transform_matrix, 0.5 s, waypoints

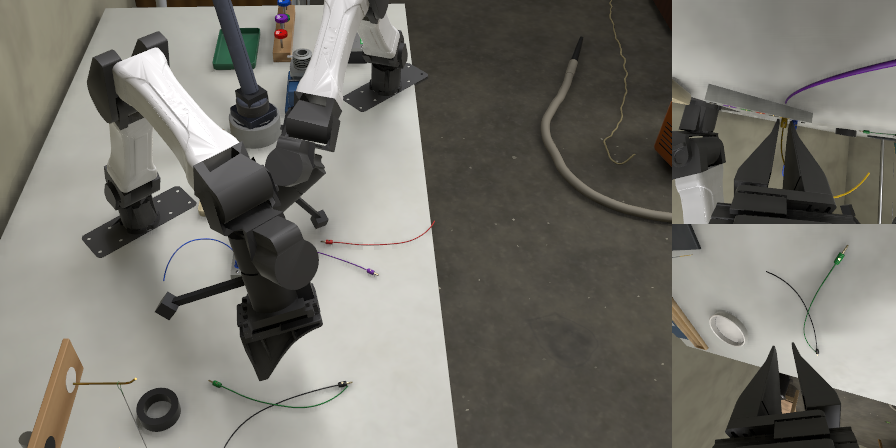R 512 -358 912, 39 -5 -92, -79 49 -36, 21. L 265 -218 827, -24 -78 -58, 95 -30 0, 13. Camera 974 -610 1701, -54 45 -72, 66 76 -2
right matrix: -0.471 -0.790 0.393 0.512 -0.868 0.495 -0.046 -0.358 -0.158 -0.362 -0.919 0.912; gripper: 0.021
left matrix: 0.178 0.954 -0.239 0.265 0.556 -0.298 -0.776 -0.218 -0.812 0.005 -0.584 0.827; gripper: 0.013

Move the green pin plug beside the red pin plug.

right matrix: -0.669 -0.644 0.372 0.483 -0.703 0.710 -0.036 -0.369 -0.241 -0.285 -0.928 0.910; gripper: 0.020
left matrix: 0.177 0.953 -0.247 0.265 0.563 -0.303 -0.769 -0.205 -0.807 -0.003 -0.590 0.835
